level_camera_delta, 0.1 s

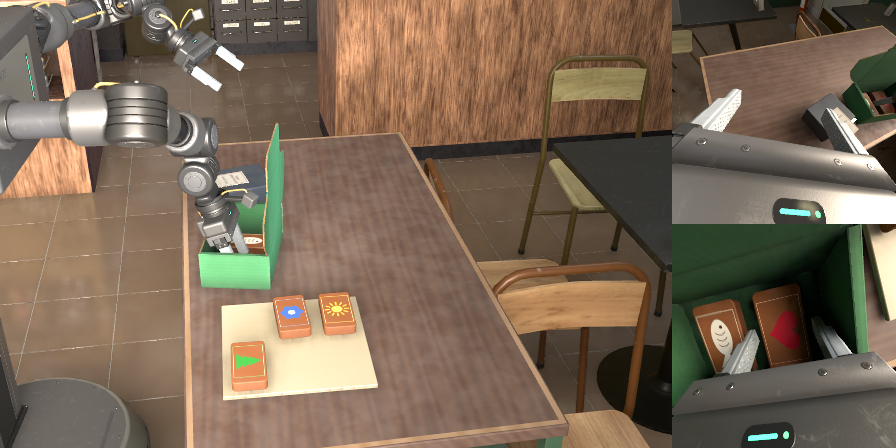R -196 935 1460, 33 94 -2, -6 0 -100, 73. L -260 708 1932, 81 52 -27, -36 9 -93, 110. Base. Camera 1824, 0 50 86, 100 0 0

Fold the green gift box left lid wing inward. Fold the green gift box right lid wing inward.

R497465500500500500500 L509501485504508503460 B500500500
